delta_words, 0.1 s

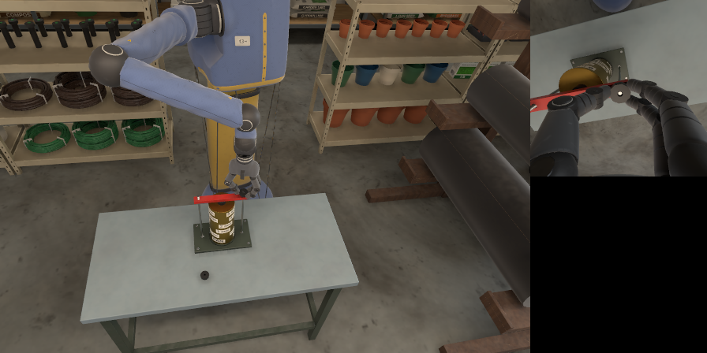R -9 1043 894, 0 100 0, 100 0 -9, 23, tips 0 -23 176, 15 22 178, -15 22 178. Base. Camera 1345, 5 73 68, 100 -8 0

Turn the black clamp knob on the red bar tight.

R right 1 up 2 away 1 cw 16 close 15t500522491i500482494m500482493 B500500500
